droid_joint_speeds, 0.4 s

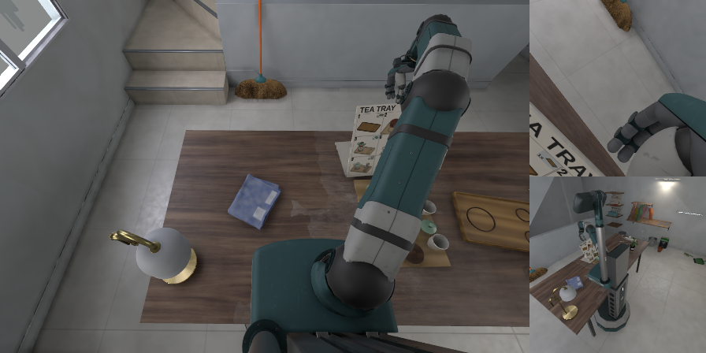R joints 26 54 50 62 -34, 664 -295 284, -40 -18 -90, 91 6 -42, 36, tips 15 21 125, 21 72 126, 4 72 125. Torso joints 663. Base. Head 0 60. Camera 7 173 848, 50 0 -87, 0 -100 0

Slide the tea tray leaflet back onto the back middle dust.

[0.02, 0.14, -0.12, 0.17, -0.01, 0.62, 0.000, 0.000, 0.000, 0.000, 0.000, 0.000, 0.000, 0.000, 0.000, 0.000, 0.000, 0.000, 0.000, 0.00, 0.00]
